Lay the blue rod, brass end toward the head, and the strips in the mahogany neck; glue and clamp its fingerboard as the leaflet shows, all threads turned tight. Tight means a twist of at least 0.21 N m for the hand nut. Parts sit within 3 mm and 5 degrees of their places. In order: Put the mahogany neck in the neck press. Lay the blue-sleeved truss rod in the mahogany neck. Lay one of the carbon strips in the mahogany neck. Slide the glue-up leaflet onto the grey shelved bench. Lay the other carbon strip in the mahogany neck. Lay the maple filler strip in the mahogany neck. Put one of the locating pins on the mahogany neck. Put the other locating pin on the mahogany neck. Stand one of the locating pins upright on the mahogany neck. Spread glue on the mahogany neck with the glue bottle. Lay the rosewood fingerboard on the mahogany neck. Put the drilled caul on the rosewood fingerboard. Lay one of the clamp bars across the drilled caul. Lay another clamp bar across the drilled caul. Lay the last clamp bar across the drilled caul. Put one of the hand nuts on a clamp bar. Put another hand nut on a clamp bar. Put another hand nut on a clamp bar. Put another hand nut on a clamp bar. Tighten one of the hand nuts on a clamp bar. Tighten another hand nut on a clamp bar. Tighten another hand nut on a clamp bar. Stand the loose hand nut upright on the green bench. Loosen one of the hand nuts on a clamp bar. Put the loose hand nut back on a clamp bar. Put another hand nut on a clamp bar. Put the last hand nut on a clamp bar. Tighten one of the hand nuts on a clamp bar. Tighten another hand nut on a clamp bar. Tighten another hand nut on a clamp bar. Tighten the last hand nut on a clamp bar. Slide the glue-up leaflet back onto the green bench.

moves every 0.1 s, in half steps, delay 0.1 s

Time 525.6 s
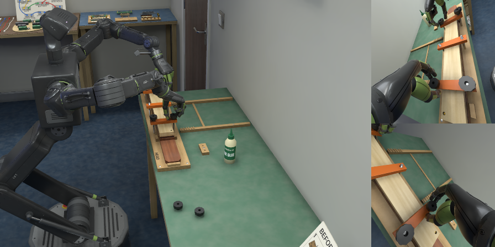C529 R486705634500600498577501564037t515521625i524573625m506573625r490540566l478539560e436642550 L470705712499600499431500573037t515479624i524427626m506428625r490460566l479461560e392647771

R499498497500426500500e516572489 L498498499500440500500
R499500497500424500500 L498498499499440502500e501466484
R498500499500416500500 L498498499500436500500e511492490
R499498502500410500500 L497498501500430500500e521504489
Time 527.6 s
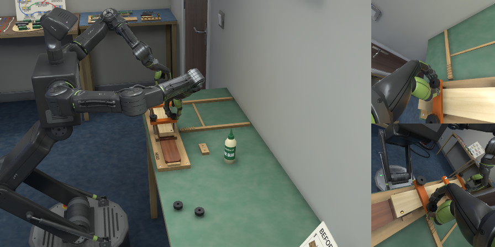C529 R486705634500600499431500572025t514527624i524566625m506568625r490540563l479539557e452659568 L470706712499600500414499448025t516473624i524433626m506433625r490460563l479461557e403633757

R499498497501610498500r500500497l500500498e449478420 L497496501498572499500i498509498r500500497l500500498
R499498497501606498500t503513497l500500498 L497498501500570500500
R498498499501594498500r500501497l500500498e457456456 L498498499500562500500r500499497l500499498
R498498499503582499500 L498496499500554500500
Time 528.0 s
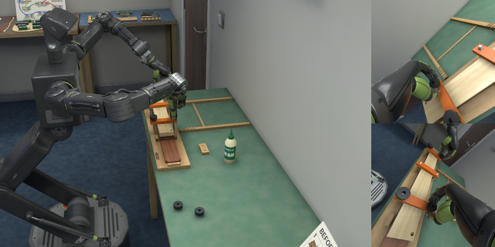C529 R486705634500600499504501600025t515528624i524567625m506568625r491540559l479539554e441654551 L470706712499600500400499499025t516472624i524433626m506433625r490460559l479461554e394638766

R499498497501576498500l500501498e475450491 L498498499500550500500
R499498497501572498500r499501498 L498498499498548499500m500506498r500499499l500499499
R498498499500572500500e493462512 L497496501498548499500
R498498499500574500500e506490513 L497498498500550500500
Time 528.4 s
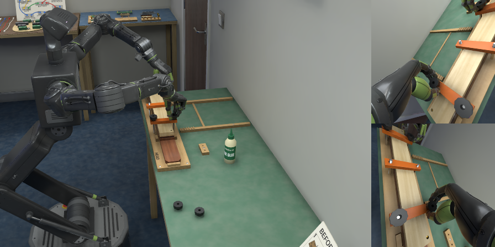C529 R486705634500600499558501581025t516528624i524567625m506568625r490541557l479540552e436644548 L470705712499600499407500536025t516473624i524433626m506433625r490459557l479460552e391643770

R499498497500580500500r500502499l500501500e520514517 L497498498503554499500t498487497r499499499l500499499
R500498496500586500500e530514528 L497498498501558498500
R500498496500594500500 L497498498500564500500
R499498497498604499500 L497498501500570500500t496487496r500498499
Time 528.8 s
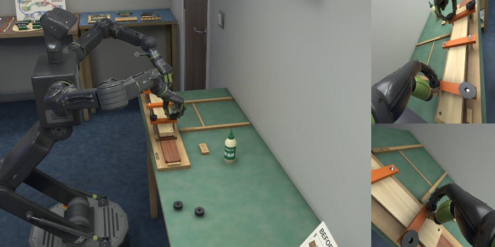C529 R486705634499600499594501535024t516528624i524567625m506567625r490543556l478541551e439644552 L470705712500600499428500569024t517473624i524434626m506433625r490458556l478458551e392649772

R499498497498610499500e539470596 L497498501500574500500
R499498497500610500500t503512497 L497498498500574500500i499508498
R499498497498582499500t503506498i499497499m500498499 L497498498500556500500t499494499i500504499m500503499r500501500e538512477
R500498500498540499500t503500500i500501500m500501500 L498498496500526500500t502500500i500499500m500501500
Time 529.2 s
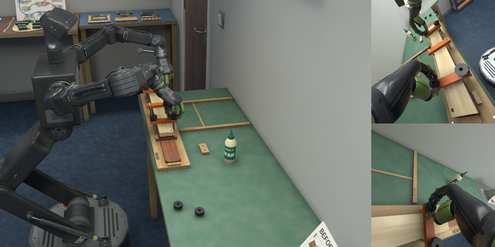C529 R486705633500600499591500459024t513527624i524566625m506565624r490543556l478541551e447639570 L470705712500600499473501596024t515472624i524434626m506433625r490457556l478458551e399656769

Rt504498500i500503500m500504500 Lt503502500i500497500m500498500
Rt504498500i500505500m500506500 L497498498t502503500i500495500m500495500
R498498499502500501500t503499500m500504500 Li500496500m500496500
Rt502500500i500501500m500502501 Lm500498500
